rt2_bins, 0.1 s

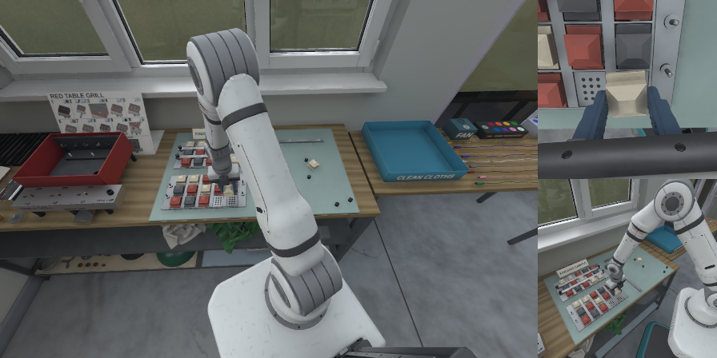R 517 31 81, 0 0 -100, -34 -94 0, 39. Base. Head -27 52. Camera -9 116 793, 55 -28 -79, -46 -89 0

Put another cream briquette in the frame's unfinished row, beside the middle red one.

0 130 139 127 127 129 123 182 128 128 128 128 128
